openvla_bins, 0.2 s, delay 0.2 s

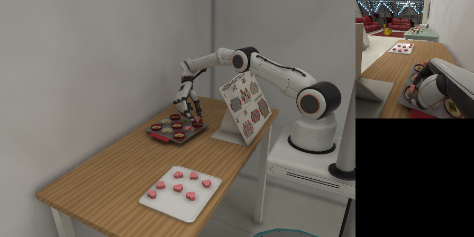R 95 -11 1485, 44 90 4, -64 35 -68, 15, tips 21 42 177, 21 94 178, 9 62 97, -14 59 86, -31 56 78. Base. Camera 1558, -4 -91 -42

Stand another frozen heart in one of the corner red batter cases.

128 129 127 128 128 128 1 128 128 128 128 128 128 128 128 128 128 128 128 128 128 128 128 128 128
